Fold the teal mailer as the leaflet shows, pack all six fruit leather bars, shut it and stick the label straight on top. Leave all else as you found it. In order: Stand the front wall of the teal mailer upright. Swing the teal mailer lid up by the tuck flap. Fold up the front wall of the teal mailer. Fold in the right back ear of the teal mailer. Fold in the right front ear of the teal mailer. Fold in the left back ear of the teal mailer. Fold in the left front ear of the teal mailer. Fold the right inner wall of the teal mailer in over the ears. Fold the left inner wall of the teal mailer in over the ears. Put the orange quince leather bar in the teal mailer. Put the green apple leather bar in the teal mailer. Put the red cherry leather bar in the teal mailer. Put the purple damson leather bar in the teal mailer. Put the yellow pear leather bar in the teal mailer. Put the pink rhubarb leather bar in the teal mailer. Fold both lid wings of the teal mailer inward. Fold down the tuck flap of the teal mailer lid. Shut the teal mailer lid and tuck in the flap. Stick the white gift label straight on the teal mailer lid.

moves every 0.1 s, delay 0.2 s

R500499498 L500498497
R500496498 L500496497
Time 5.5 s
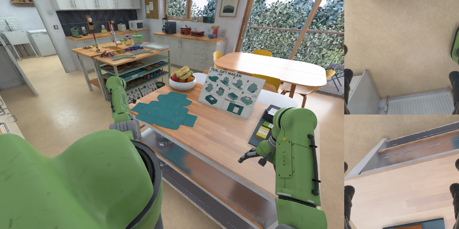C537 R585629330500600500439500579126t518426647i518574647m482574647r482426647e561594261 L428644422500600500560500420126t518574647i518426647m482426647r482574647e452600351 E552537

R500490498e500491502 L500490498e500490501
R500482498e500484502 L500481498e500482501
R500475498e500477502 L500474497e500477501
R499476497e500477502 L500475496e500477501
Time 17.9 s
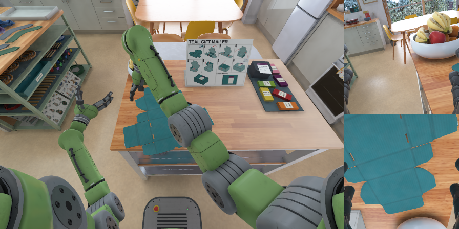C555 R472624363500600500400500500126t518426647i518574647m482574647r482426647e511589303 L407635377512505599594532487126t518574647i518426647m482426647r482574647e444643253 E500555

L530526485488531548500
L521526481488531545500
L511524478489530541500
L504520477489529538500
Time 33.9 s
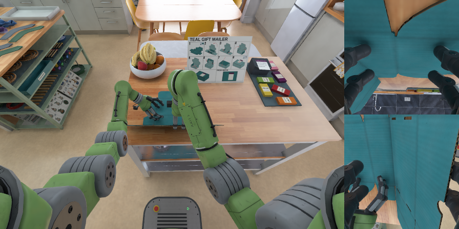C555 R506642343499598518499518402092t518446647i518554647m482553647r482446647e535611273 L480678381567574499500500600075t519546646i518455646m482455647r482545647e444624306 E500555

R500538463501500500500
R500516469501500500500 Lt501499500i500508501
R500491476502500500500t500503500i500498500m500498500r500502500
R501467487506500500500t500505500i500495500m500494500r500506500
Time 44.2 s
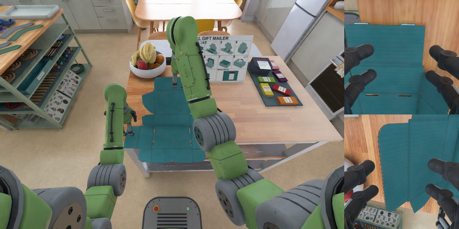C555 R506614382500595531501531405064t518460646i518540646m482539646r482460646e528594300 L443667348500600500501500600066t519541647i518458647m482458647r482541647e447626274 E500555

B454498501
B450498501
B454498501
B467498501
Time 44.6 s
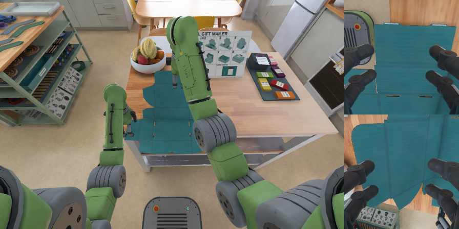C555 R506614381500595531501531405064t518460646i518540646m482539646r482460646e528594300 L443667346500600499501501600066t519541647i518459647m482458647r482541647e447626274 E500555

B484499501
L501505510
hold
hold
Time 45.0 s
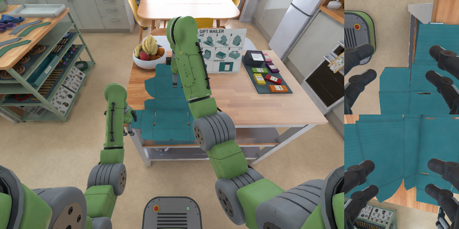C554 R506613384500595532501532405064t518460646i518540646m482539646r482460646e528594305 L443666351500600501501499600066t519541647i518459647m482458647r482541647e447626279 E500555

hold
hold
hold
R501499497
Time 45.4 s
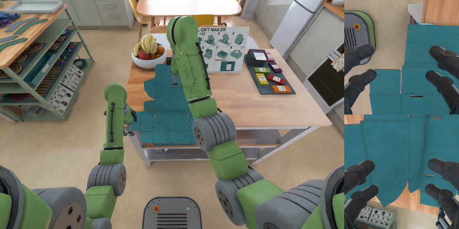C555 R506615382500595530501530405064t518460646i518540646m482539646r482460646e528593297 L444668347500600499501501600066t519541647i518459647m482458647r482541647e447626271 E500555

hold
hold
R501513492 L509501508500487500500t500502500i500499500m500499500r500501500
R502525477501501500500t500501500i500499500m500499500r500501500 L518500512501475500500t500503500i500498500m500498500r500503500
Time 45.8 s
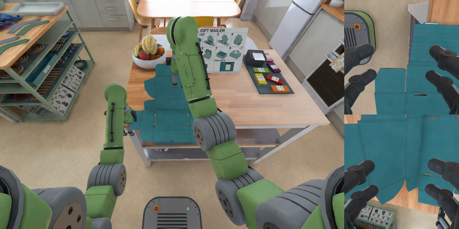C555 R506614383500595531501531405064t518460646i518540646m482539646r482460646e528594301 L444667349500600500501500600066t519541647i518459647m482458647r482541647e447626275 E500555

R502537464503501500500m500500501 L523500514501469500500t500505500i500495500m500495500r500505500
R502545457 L525501516500466500500t500502500i500497500m500497500r500503500
R502550454502500500500t500501500 L526501518500465500500t500505500i500494500m500494500r500505500
R502552456502500500500 L526502520501466500500t500502500i500497500m500498500r500502500
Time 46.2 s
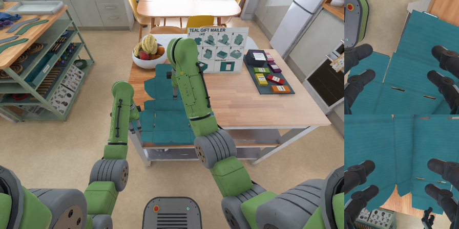C555 R507626372500594534500534406063t518461646i518539646m482539647r482460646e530604291 L451668354500600500465500594073t519544647i518456647m482456647r482544647e449624277 E500555

R502552457502500500500t500504500i500494500m500494499r500506500 L525503521501466500500t500506500i500494500m500494500r500506500
R502553456502501500500t500501500i500500501m500499499r500501500 L525503521500465500500t500502500i500498500m500498500r500502500
R501552455502501500500i500500501r500501500 L525502520501465500500t500507500i500494500m500493500r500507500
R501551457502500500500 L524502519501466500500t500502500i500498500m500498500r500502500
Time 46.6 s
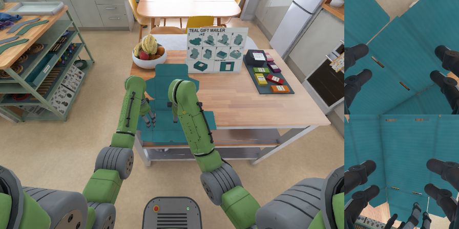C555 R507645356500593537500537407060t518462647i518538646m482539647r482462646e535623271 L460669362500600499427500569080t519548647i518452647m482452647r482547647e453619286 E500555

R501548466502500500500m500501500 L524502518501467500500t500507500i500493500m500493500r500507500
R501545479 L523505517501469500500t500501500i500499500m500499500r500501500
R501543491 L516513513501477500500t500505500i500495500m500495500r500505500
R500539500 L509520508501487500500
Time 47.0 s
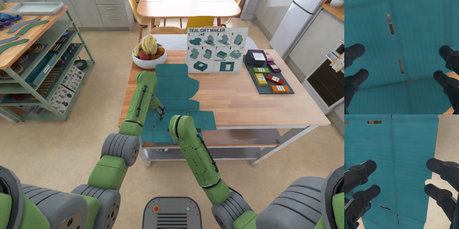C555 R507669338501591541500541409060t518462646i518538647m482538646r482463646e544635251 L472671372500600499402500518092t519554647i518446647m482446647r482554647e457613295 E500555

R500524510 L504521503501494499500
R500509516 L501518500
R500501511 L499515498
R500497503 L499515497
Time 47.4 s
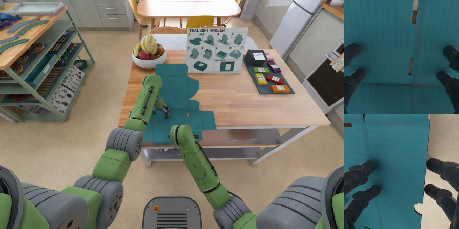C555 R507683340501592540500540408060t518462646i518538647m482538646r482463646e545638248 L476679375500600499400500500099t519558647i518443647m482443647r482557647e460613299 E500555

R500487504498500500500 L499516497
R500476510495500500500
R499470518492500500500
R499469526490500500500i500498499m500498500 Lt499499500
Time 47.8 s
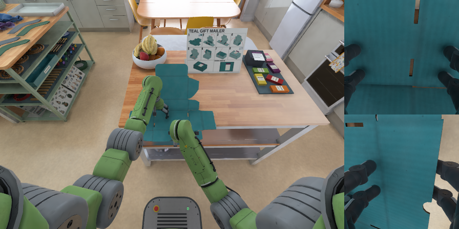C555 R507680344500592538500538408061t518462646i518539647m482539646r482463646e543638254 L476680377501600502400501500099t519558647i518443646m482443647r482558646e460614302 E500555

R499473533490500500500i500495499m500495500
R499479538490500500500i500494499m500494500 Lr500499501
R499487540493500500500i500493499m500493500
R500495539497500500500i500492499m500492500
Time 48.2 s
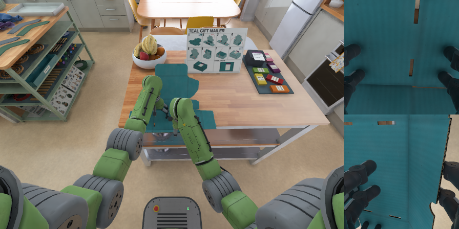C555 R507669353500597525500525403064t518462646i518542647m482543647r482463646e537632268 L476680377500600502400500500099t518558646i518443646m482443647r482558646e460614302 E500555

R500503534i500492499m500491500 Lr500498501
R500507527i500492500 Li500499501
R500506516i500492500m500492500 Lt500498500
R500502505m500492499
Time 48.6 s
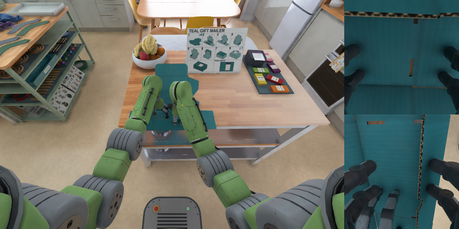C555 R507668368500598520500520402061t518462646i518539646m482540647r482463646e533625284 L476680377500600501400500499099t518558646i518443646m482443647r482558646e460614301 E500555

R500497489
R500493474501500500500 Li500500502
R500498463503500500500i500498500m500497500 Lt500499501
R500504458505500500500i500501500m500500501
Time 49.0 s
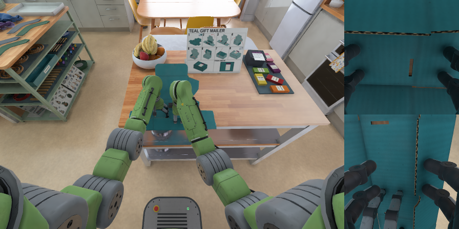C555 R507668368500598521500521402056t518462646i518534646m482535646r482463646e533625285 L476680377500600501400500499099t518557646i518442646m482442646r482558646e460614301 E500555

R500504460504500500500i500503500m500501500
R501496467502500500500i500504500m500504500 L499516496r500498502
R504477482i500504500m500505500
R509463496499502501500t500502500i500500501m500502500r500502500
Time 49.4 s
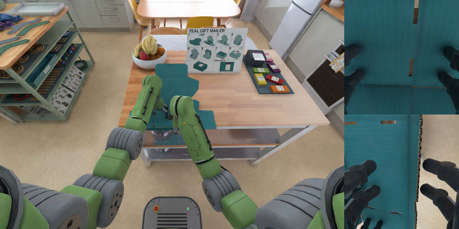C555 R508667350500596528500528404056t518462647i518534646m482533646r482463646e537631269 L476679377501600501400501500099t518557647i518442647m482442647r482558646e460613302 E500555

R520467510496510504500t500504500i500494500m500495500r500505500
R530481520493519508500t500502500i500498500m500498500r500502500
R537492526492524512500t500504499i500494499m500494499r500506499 Lt500499500
R540498528492527513500t500514497i500482496m500481496r500519496
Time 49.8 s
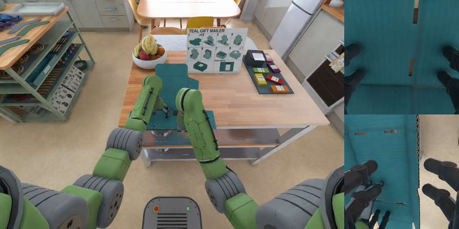C555 R514654350498597525489525404053t518465647i518534647m482534646r482465646e539627268 L476679377501600501400501500099t518557647i518442647m482442647r482557647e460614302 E500555

R542500529491528513500t500505500i500497500m500497500r500504500 Lr500499501
R541499529492527513500t500506500i500492499m500492499r500508499
R537499526493525511500t500498502i500505502m500505502r500495502 Li500501500
R530500521494520509500 Lt500500499
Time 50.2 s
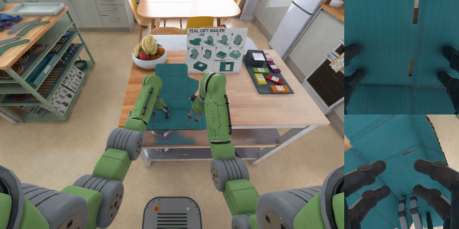C555 R531653361487598516449507414035t518473645i518524645m482524645r482476645e543624280 L476679377501600501400501500099t518557647i518442647m482442647r482557647e460614301 E500555

R517500512497512505500
Li500500501r500498501
Rm500501500
Lr500497501
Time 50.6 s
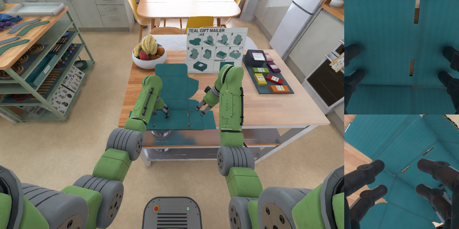C555 R541653367479597513430494429039t518472647i518527646m482527646r482473646e549621288 L476680377500600501400500500098t518557646i518443646m482443647r482558647e459614301 E500555

Lt500501501
hold
R499501502
R498502504
R498502504 Lr500497501
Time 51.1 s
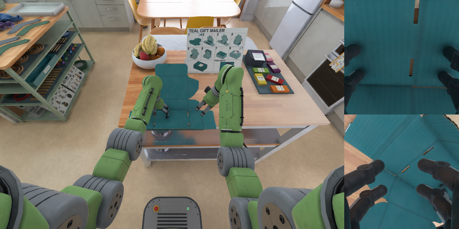C555 R541652367480597514429495429039t518472647i518527646m482527646r482472646e549622288 L476680377500600501400500500099t518557647i518443646m482442647r482558646e460614301 E500555

hold
R499501501
R499501501
Lr500496502
R501502508499502501500t500501500r500501500
R504505520497505503500
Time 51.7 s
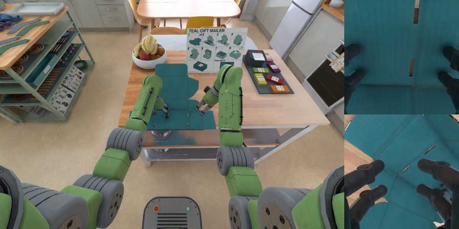C555 R540653368480597514430495429039t518472647i518527646m482528646r482472646e549622289 L476680377500600501400500500099t518557647i518443646m482442647r482558646e460614301 E500555

R507510534496507505500t500503500i500497500m500497500r500503500 Lt500500499i500499501r500496501
R509516545496508506500t500501500i500499500m500499500r500501500
R509524544498505505500
R507534533501498502500
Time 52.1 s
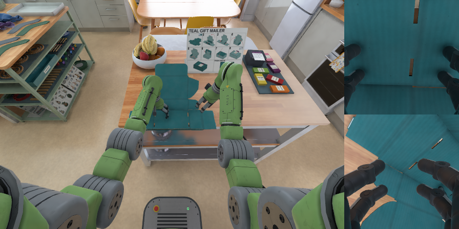C555 R542655376476596511426490434038t518473647i518527646m482527646r482473646e551619297 L476679377500600501400500500099t518557647i518442646m482442647r482558647e460614302 E500555

R503538521503493500500 Lt500500501m500501500
R497535513504492499500
R488525507503494499500 Li500500502
R476514501 Lr500496502
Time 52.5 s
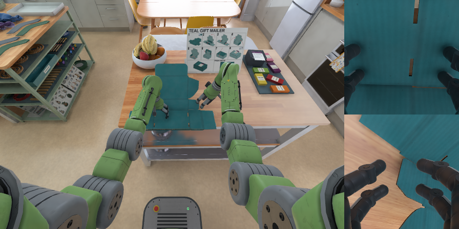C555 R545668389472596509427485433036t518474647i518526646m482526646r482474646e554615308 L476680376500600501400500500099t518557646i518442646m482442647r482558646e460614301 E500555

R476502493
R485494483501500500500
R491491476
R490492473 Li500500501
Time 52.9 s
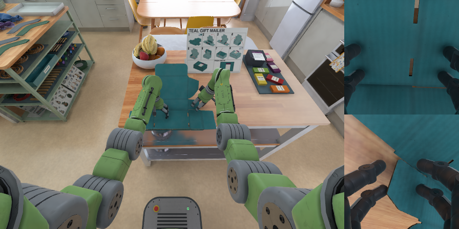C555 R538674390472596510431487429036t518474647i518526646m482526646r482474646e551618307 L476679376501600501400501500099t518557647i518442647m482443647r482558646e460614301 E500555

R485494473r500501500 Lt500500499
R478496475
R472499481r500503500
R467502488r500504500
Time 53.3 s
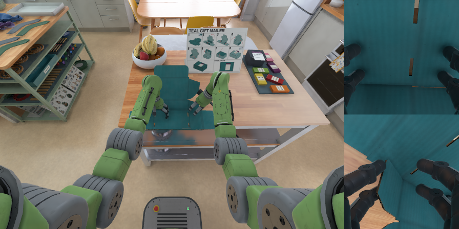C555 R533671379472595511431488429036t518474647i518526646m482526646r482471647e548625297 L476679377501600501400501500099t518557647i518443647m482443647r482558647e459614301 E500555

R466506496 Li500499500
R467511504r500505499 Lr500495501
R472513510
R478513514
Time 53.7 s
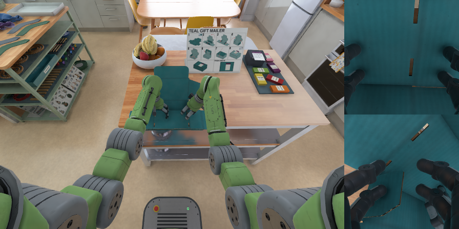C555 R520671373472596511431488429036t518474647i518526646m482526646r482472647e543628292 L476679377501600501400501500099t518557646i518442647m482443647r482558647e460614301 E500555

R486511512 Lt500500501i500500501
R494506507
R504498498r500499500 Li500501501r500496502
R515490490r500498501
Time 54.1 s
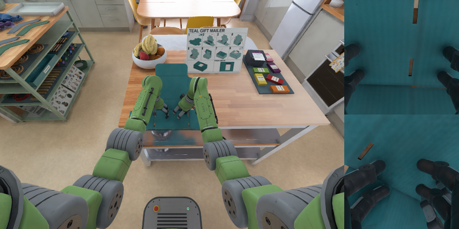C555 R511675377472596510431487429036t518474647i518526646m482526646r482476646e540626296 L476680377500600501400500500099t518557646i518442646m482442647r482557646e460614301 E500555

R526487487e511501487 Le500507498
R537488491r500497501
R540484495
R537478495r500499500 Li500501501
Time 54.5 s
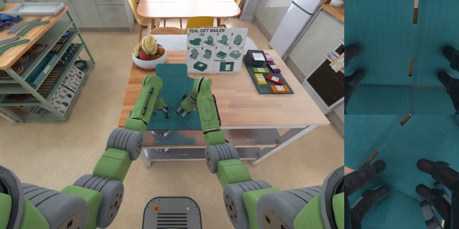C555 R515673375472595511431488429036t518474647i518526646m482526646r482475646e542627293 L476680377500600501400500500099t518557647i518442646m482442646r482557646e460614301 E500555

R531472486
R525473472r500501500
R522483459498499500500t500502500i500498500m500498500r500503500 Lt500500499
R521498450497499501500t500508498i500490498m500490498r500511497
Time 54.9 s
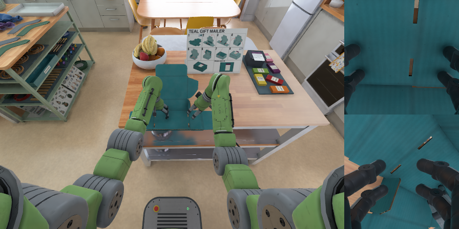C555 R530666371472595511431488429036t518474647i518526646m482526646r482473647e548627289 L476680377500600501400500500099t518558647i518442646m482443646r482558647e460615301 E500555

R521509446497500502500t500501500i500499500m500499500r500502500
R521514446497500502500t500509497i500488496m500488496r500513496
R516519462497499501500t500499501i500502501m500502501r500497501 Lt500500501i500501502
R508528489
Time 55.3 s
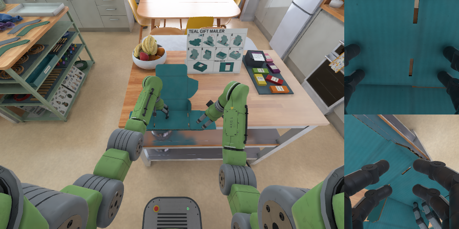C555 R540661352471595510431486429028t518478646i518522646m482522646r482479646e551630273 L476680377500600501400500500099t518557646i518442646m482443646r482558647e460615301 E500555

R502534509
R499532516498500500500 Li500501501
R498522519t500499500
R499508523
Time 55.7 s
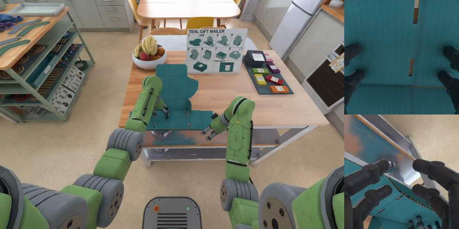C555 R546672341469595507432483429028t518478647i518522646m482522646r482478646e551634265 L476680377501600501400501500099t518557647i518442647m482443647r482558647e460615302 E500555

R497498526500503500500
R494495527498508500500
R488495527496513501500 Lt500500499
R481496526494517501500m500499500
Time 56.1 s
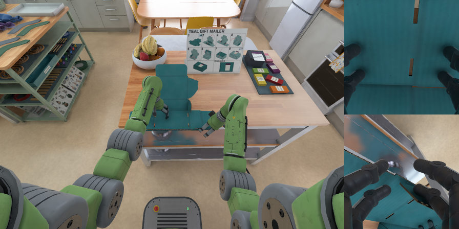C555 R545677350469595506431482430029t518477647i518522646m482523647r482477646e552634273 L476680377500600501400500500099t518558647i518442647m482443647r482558647e460615301 E500555

R476496524493518501500
R472495521493517501500 Li500501501r500495501
R470497517493516501500
R469502514494515500500 Lt500500501
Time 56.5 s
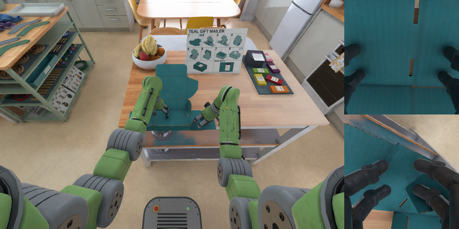C555 R538675360469595505418476449029t518477647i518522646m482522647r482477646e550632283 L476680377500600501400500500099t518558646i518443647m482443647r482558647e459615301 E500555

R469506508495513500500
R469508500496512501500m500501500
R473509492498509501500 Lr500495502
R479510487499504500500
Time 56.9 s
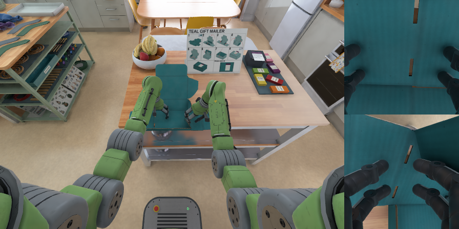C555 R526675366469595503409471470029t518477647i518522646m482522647r482477646e546630289 L476680377501600501400501500100t518558647i518442646m482443647r482558646e460615301 E500555

R486508488
R493505494
R505502501499502501500i500502501
R519498507498504501500 Li500502501
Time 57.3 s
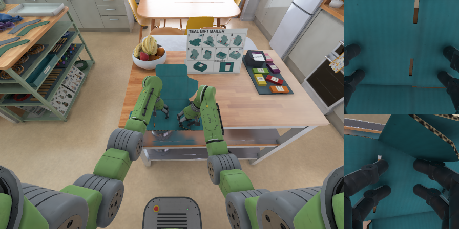C555 R517678362469595503407471478029t518477647i518522646m482523647r482477646e543633285 L476680377500600501400500500099t518558647i518442646m482443647r482558646e460615301 E500555

R532494507498505500500
R540492502499504500500
R538485495500502498500 Lt500500499
R527472492500501494500i500499499
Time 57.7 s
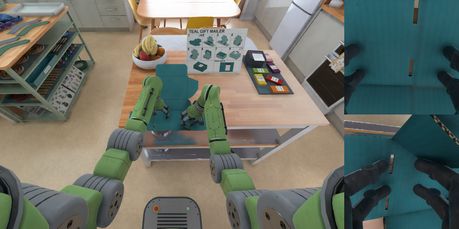C555 R524677363469595503406470484030t518477647i518523647m482523647r482477646e546632286 L476680377500600501400500500099t518558647i518442646m482443647r482558647e460615301 E500555

R509463498499502489500 Lm500499500r500494502
R490461509499503484500
R478469518498505482500 Lt500500501i500502502
R472483522498506484500
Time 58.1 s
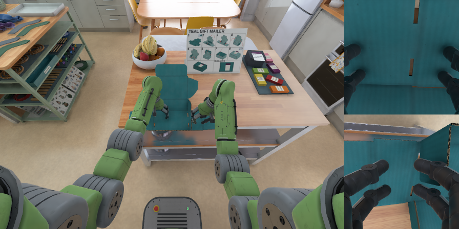C555 R535668360474596504404475486030t518477647i518523647m482523647r482477646e548629285 L476680377500600501400500500099t518558646i518443646m482443647r482558647e459615301 E500555

R477494518499505489500 Li500502502
R489499510500502494500 Lr500494501
hold
hold
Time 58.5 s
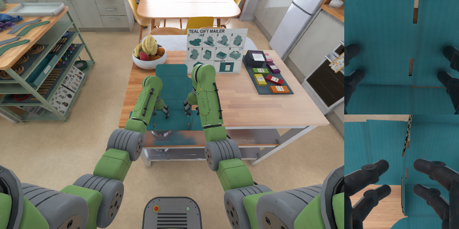C555 R527658368498600503400498495029t518477647i518522646m482523647r482477646e540620295 L476680377500600501400500500100t518558647i518442647m482442647r482557647e460615301 E500555

hold
hold
Li500503501
R500501501
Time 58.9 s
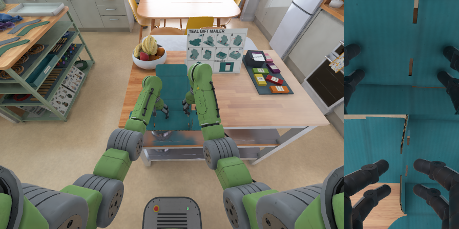C555 R527658368500600503400500495029t518477647i518522646m482523647r482477646e539620295 L476680377501600501400501500100t518558647i518442647m482442647r482557646e460615301 E500555

Lr500495502
Lt500499499
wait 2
R499500515500499500500t500502500i500498500m500497500r500502500 Li500503501
R498500530500497500500t500505498i500493498m500492498r500507498
R498503537500497500500t500501500i500500501m500499500r500501500
R498508535500497500500t500503499i500496499m500495499r500505499 Lt500501501
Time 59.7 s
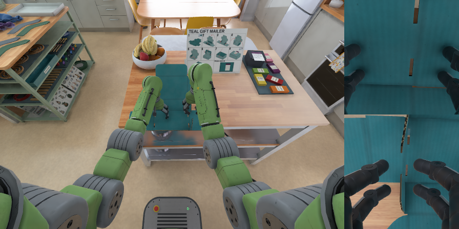C555 R526658371500600503400500494029t518478647i518522646m482522647r482477646e539619297 L476680377500600501400500500098t518557646i518442646m482442647r482558647e460615302 E500555

R499518522t500500501i500501501m500500501r500500501
R500527509i500498500m500499500 Li500503502
R500531502t500503499i500494498m500494498r500505498 Lr500494502
R499527501t500503500i500496500m500496500r500504500 L499513496t500498500i500504501m500502500r500495501
